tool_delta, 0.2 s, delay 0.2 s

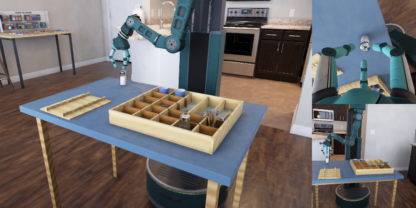R -195 297 1383, -1 100 -1, 100 1 -5, 51, tips 0 -34 152, 29 17 152, -29 17 153. Base. Camera 415, 0 36 93, 100 -1 0

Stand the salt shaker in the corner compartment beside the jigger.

R499502507500501500498t500502500i499499500m501499500
